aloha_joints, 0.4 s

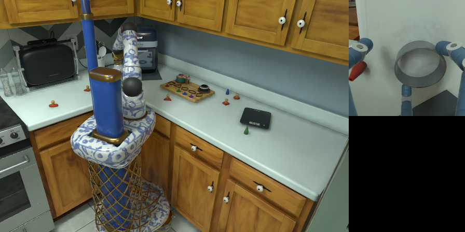R joints -31 35 16 97 -13 50 5, 416 332 49, 1 -1 -100, 67 75 0, 97, tips 0 -62 147, 46 28 147, -47 26 147. Torso joints 580. Base. Camera -1049 -700 795, 81 32 -50, 40 -92 4
[-0.543, 0.609, 0.287, 1.692, -0.225, 0.873, 0.086, 0.68, 0.000, -0.062, 0.147, 0.046, 0.028, 0.147, -0.047, 0.026, 0.147, 0.580, 0.000, 0.000, 0.000]

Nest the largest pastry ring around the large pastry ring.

[-0.381, 0.489, 0.296, 1.767, -0.184, 0.915, -0.083, 0.58, 0.000, -0.061, 0.147, 0.038, 0.026, 0.147, -0.039, 0.025, 0.147, 0.580, 0.000, 0.000, 0.001]
